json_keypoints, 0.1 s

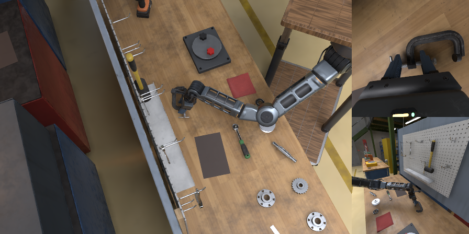R 629 -635 30, 14 -33 -93, -92 -38 0, 50. Camera 1337 -250 1795, -34 -20 -92, -41 91 -5
{"arm": {"points": [611.7, -594.5, 141.5, 660.9, -621.4, 29.9, 596.6, -647.9, 29.6]}}

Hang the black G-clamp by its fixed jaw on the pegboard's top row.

{"arm": {"points": [611.2, -594.3, 133.5, 660.5, -621.4, 21.9, 596.2, -647.8, 21.6]}}
